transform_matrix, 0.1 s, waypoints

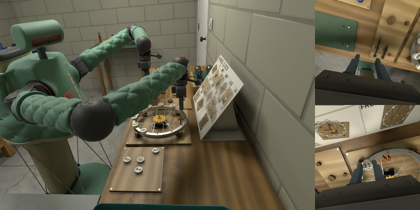R 776 -81 73, 0 0 -100, 2 -100 0, 29. L 572 167 129, 0 0 -100, 2 -100 0, 45. Base. Camera 779 -947 559, -13 87 -48, 99 10 -8
right matrix: 1.000 0.015 -0.003 0.776 0.015 -1.000 -0.001 -0.081 -0.003 0.001 -1.000 0.073; gripper: 0.029
left matrix: 1.000 0.019 0.000 0.572 0.019 -1.000 0.002 0.167 0.000 -0.002 -1.000 0.129; gripper: 0.045
base: 0.000 0.000 0.000

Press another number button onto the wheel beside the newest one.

right matrix: 1.000 0.029 0.001 0.775 0.029 -1.000 -0.001 -0.084 0.001 0.001 -1.000 0.072; gripper: 0.000
left matrix: 1.000 0.018 0.000 0.572 0.018 -1.000 0.007 0.167 0.000 -0.007 -1.000 0.128
